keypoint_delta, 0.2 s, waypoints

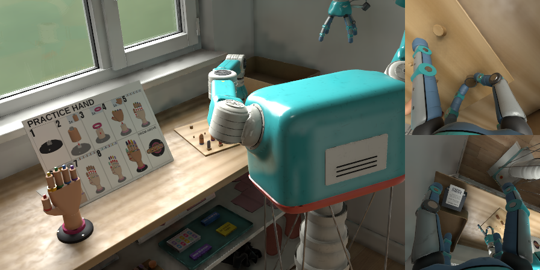R 468 469 1642, 0 100 0, -94 0 -35, 126, tips 0 -73 123, 72 0 123, 0 72 123, -72 0 123. L 92 776 1674, 0 100 -1, -56 1 83, 19, tips 0 12 123, 91 0 113, 0 -20 124, -93 0 111. Base. Camera 797, -3 46 89, 100 7 0

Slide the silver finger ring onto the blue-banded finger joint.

R500500500 L499498501508499488491499513t500493497i498500501m500513495r505500504 B500500500
